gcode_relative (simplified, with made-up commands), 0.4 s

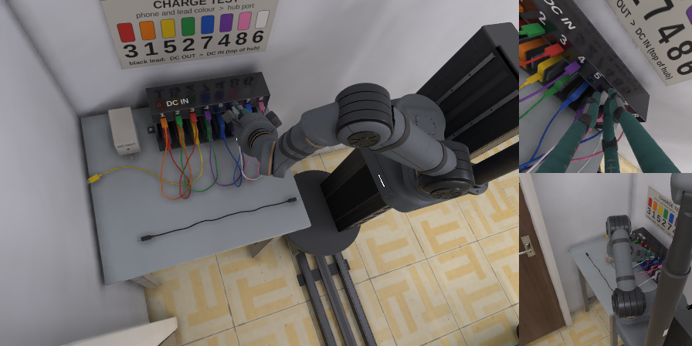R 442 -228 136, 0 -82 -58, 1 -58 82, 19. Base. Camera 678 267 960, -27 -32 -91, -94 30 17

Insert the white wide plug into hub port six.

G91 G1 X-0.3 Y-0.5 Z0.8 A-0.5 B-0.3 C-0.4 S34.0
